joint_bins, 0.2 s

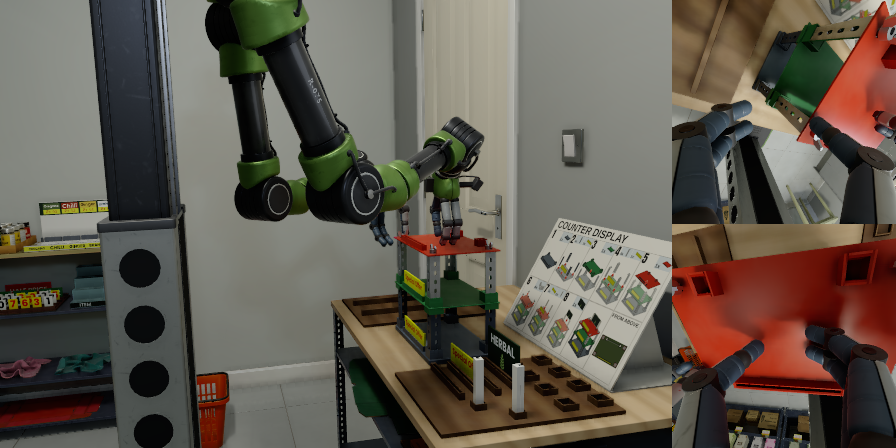R joints -33 20 89 40 -80 126, 498 159 259, 1 16 -99, 0 -99 -16, 42, tips 0 -30 145, 12 30 147, -12 30 147. L joints 41 -1 106 69 -109 99, 436 321 238, 20 -39 -90, 40 -80 44, 59, tips 0 36 144, 12 -41 147, -12 -41 146. Torso joints 786. Base. Camera 23 -1069 474, 18 97 -14, 98 -19 -3

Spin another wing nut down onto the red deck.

128 128 128 128 128 128 104 128 128 128 128 128 128 128 128 128 130 129 128 128 126 128 143 128 130 128 128 128 128 128 128 128 128 128 128 128
